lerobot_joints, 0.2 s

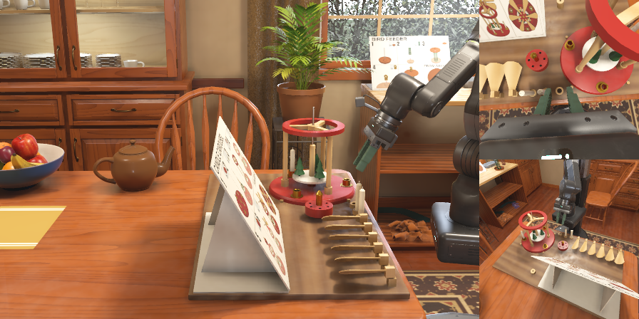R joints -42 3 123 -27 32 50, 390 143 901, 46 9 -88, 21 -98 1, 30. Torso joints 308. Base. Camera 375 1691 1382, 21 -93 -29, -98 -21 -1
{"j1.pos": -41.5, "j2.pos": 2.7, "j3.pos": 123.0, "j4.pos": -26.8, "j5.pos": 32.4, "j6.pos": 49.6, "grip.pos": 27, "t1.pos": 308.4, "forward.pos": 0.0, "left.pos": 0.0, "turn_left.pos": 0.0}

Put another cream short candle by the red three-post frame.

{"j1.pos": -47.4, "j2.pos": 6.3, "j3.pos": 122.8, "j4.pos": -34.0, "j5.pos": 30.8, "j6.pos": 62.0, "grip.pos": 27, "t1.pos": 308.3, "forward.pos": 0.0, "left.pos": 0.0, "turn_left.pos": 0.0}
